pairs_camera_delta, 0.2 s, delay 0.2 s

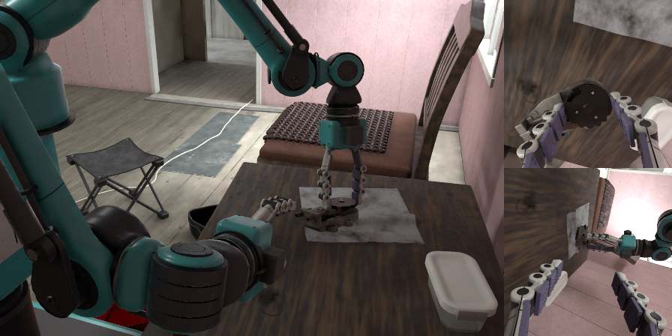R 39 94 662, 38 -5 92, 16 -98 -12, 70. L 183 61 968, 3 97 23, 91 -12 39, 61. Camera 1117, 0 -90 -45

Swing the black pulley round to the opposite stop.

R: position x=+0 y=+0 z=+0 rotation rx=+0.0 ry=+0.1 rz=-0.1 | L: position x=+10 y=-32 z=+107 rotation rx=+4.8 ry=-26.8 rz=-9.2 grip=-10
